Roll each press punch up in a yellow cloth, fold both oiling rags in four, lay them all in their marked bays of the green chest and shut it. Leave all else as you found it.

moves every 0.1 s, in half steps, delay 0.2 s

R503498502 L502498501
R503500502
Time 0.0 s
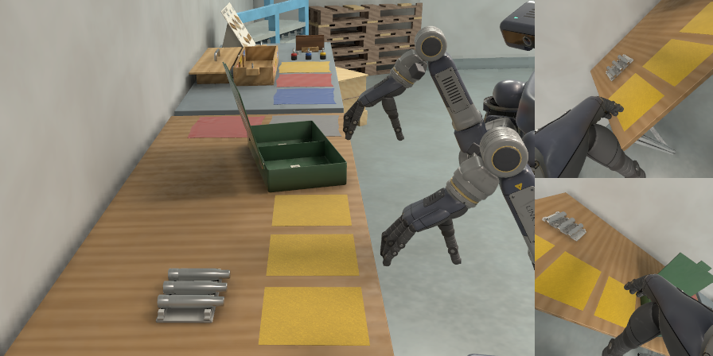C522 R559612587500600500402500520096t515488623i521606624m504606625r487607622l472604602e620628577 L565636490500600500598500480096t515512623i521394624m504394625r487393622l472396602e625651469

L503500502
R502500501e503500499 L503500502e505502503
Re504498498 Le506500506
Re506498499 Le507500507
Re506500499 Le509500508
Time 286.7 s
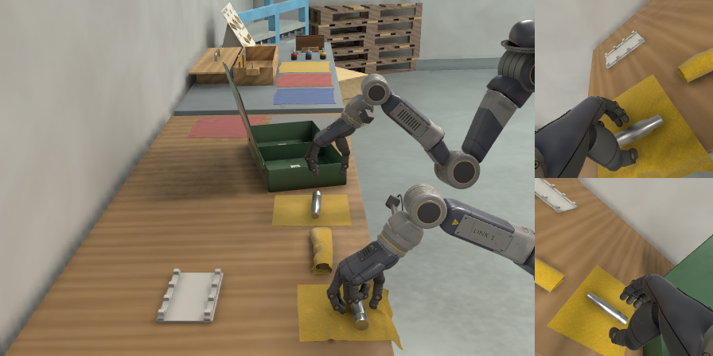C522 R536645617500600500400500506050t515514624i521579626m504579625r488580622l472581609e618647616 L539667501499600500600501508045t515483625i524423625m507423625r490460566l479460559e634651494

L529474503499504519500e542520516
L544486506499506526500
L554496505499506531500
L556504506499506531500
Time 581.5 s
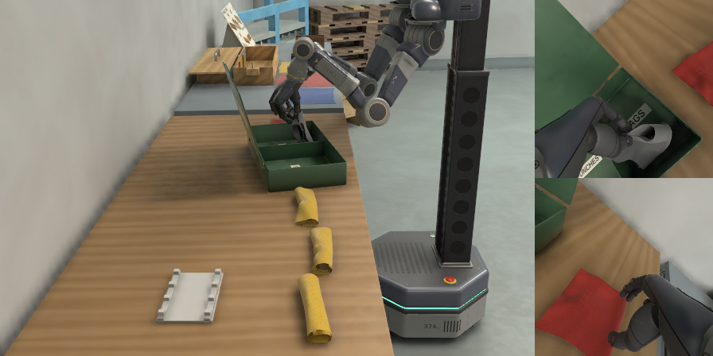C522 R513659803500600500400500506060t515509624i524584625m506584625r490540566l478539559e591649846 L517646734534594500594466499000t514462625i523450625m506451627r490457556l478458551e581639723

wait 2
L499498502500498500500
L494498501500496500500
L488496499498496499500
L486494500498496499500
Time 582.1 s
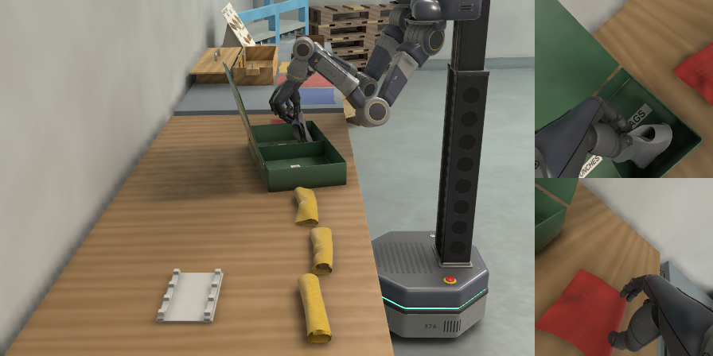C522 R513659803500600500400500506060t515509624i524584625m506584625r490540566l478539559e591649846 L517646734534594500594466500000t514462625i523450625m506451627r490457556l478458551e580639723

L481496499501494498500
L478496497501492498500
L478500497498492499500
L478506497498494499500
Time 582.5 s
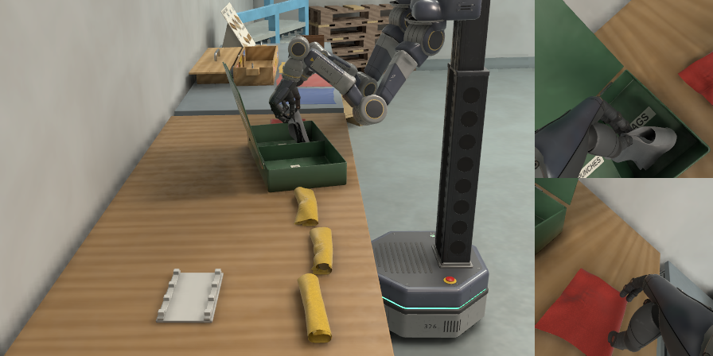C522 R513659803500600500400500506060t515509624i524584625m506584625r490540566l478539559e591649846 L513646734535593502593464504000t514462625i523450625m506451627r490457556l478458551e577636723

L478510497500494500500
L478512497500494500500
L479514498501496498500
L482514498500496500500
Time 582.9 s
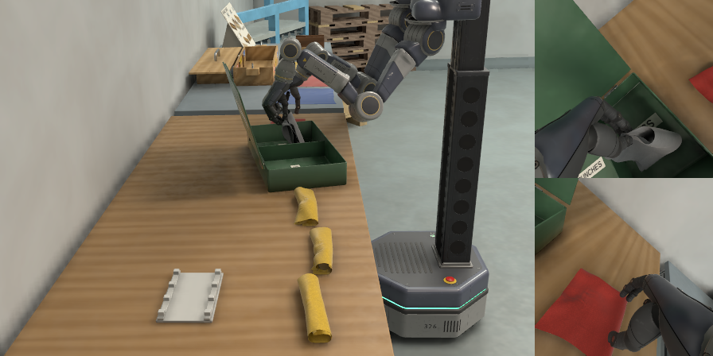C522 R513659803500600500400500506060t515509624i524584625m506584625r490540566l478539559e591649846 L507647733536593503593464509000t514462625i523450625m506451627r490457556l478458551e575634724

L484516499499494502500
L487518498499494502500
L491518499499496502500
L493516500501496503500
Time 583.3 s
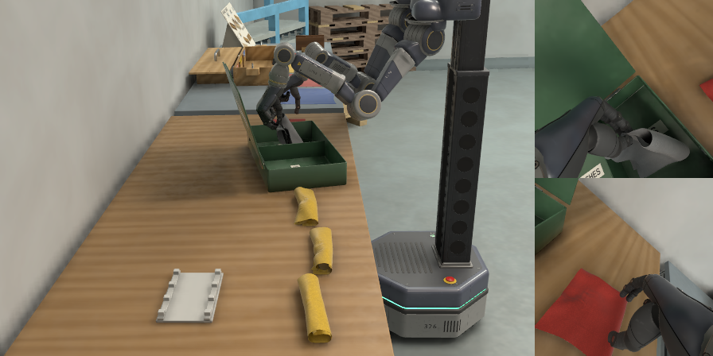C522 R513659803500600500400500506060t515509624i524584625m506584625r490540566l478539559e591649846 L503651732537593505592463512000t514462625i523450625m506450627r490457556l478458551e574634725

L494514501501496503500
L496510499499496502500
L499506502
hold
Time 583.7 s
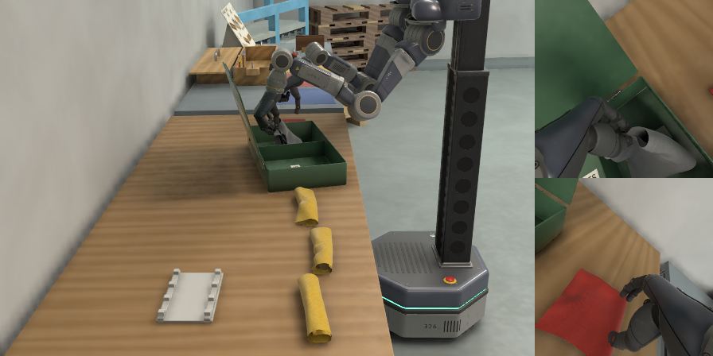C522 R513659803500600500400500506060t515509624i524584625m506584625r490540566l478539559e591649846 L500655731535593506592464515000t514462625i523450625m506450627r490457556l478458551e574635725

hold
hold
L500502500501500503500
L498506499498500506500
L498510499499500509500
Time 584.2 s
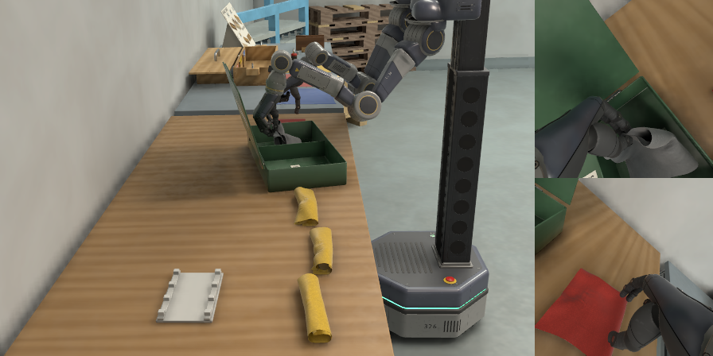C522 R513659803500600500400500506060t515509624i524584625m506584625r490540566l478539559e591649846 L500656732535593506592465516000t514462625i523450625m506450627r490457556l478458551e575635725

L497514501499500509500
L497516501498500506500
L500518500499500504500
L503518499
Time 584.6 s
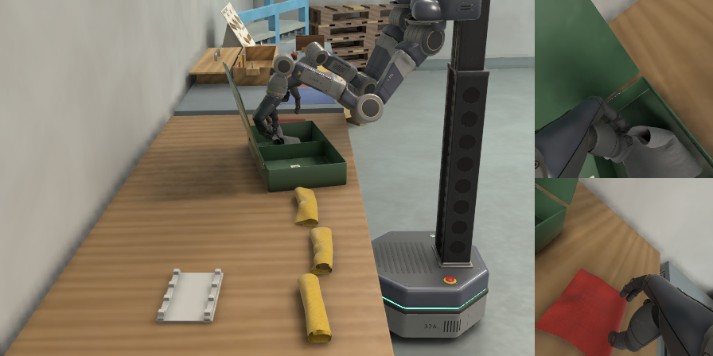C522 R513659803500600500400500506060t515509624i524584625m506584625r490540566l478539559e591649846 L499659731530595505594470516000t514462625i523450625m506450627r490457556l478458551e577638726

L507518500499500497500
L511514502501500491500
L514510504502500487500
L515504503502500487500
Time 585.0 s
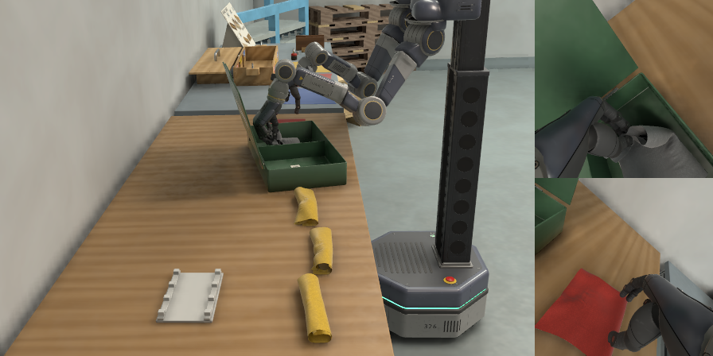C522 R513659803500600500400500506060t515509624i524584625m506584625r490540566l478539559e591649846 L500663731530595505594469516000t514462625i523450625m506450627r490457556l478458551e578639726

L513502502501500488500
L511502502502500489500
L511502502501500491500
L508500503501500496500
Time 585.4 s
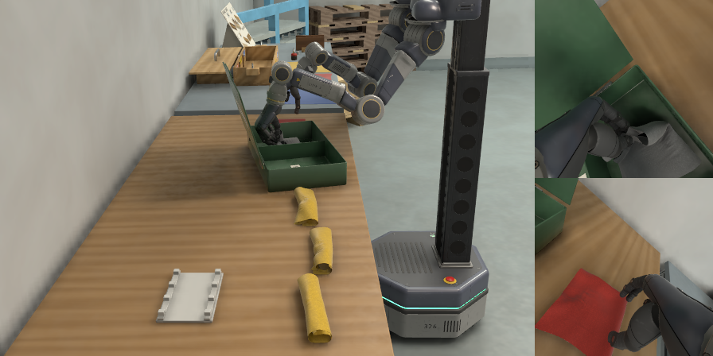C522 R513659803500600500400500506060t515509624i524584625m506584625r490540566l478539559e591649846 L502664731539592506590460515000t514462625i523450625m506450627r490457556l478458551e577638726

L507500504501500496500
hold
hold
hold
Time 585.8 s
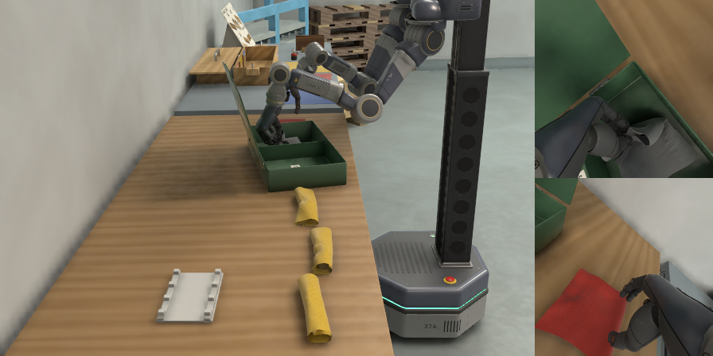C522 R513659803500600500400500506060t515509624i524584625m506584625r490540566l478539559e591649846 L504665731543590507589456515000t514462625i523450625m506450627r490457556l478458551e576637726

L500496500499500504500
L497494501498500506500
L496492499499500509500
L492490502499500512500
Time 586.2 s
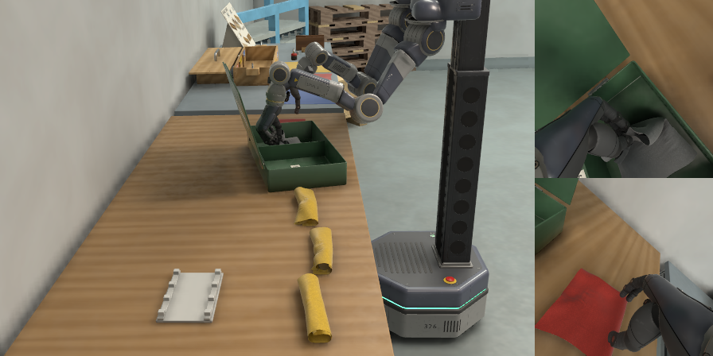C522 R513659803500600500400500506060t515509624i524584625m506584625r490540566l478539559e591649846 L503665731542591507589458515000t514462625i523450625m506450627r490457556l478458551e577637726

L490488501497500515500e509504494
L490488501496500517500
L490490501497500519500
L492490502497500522500
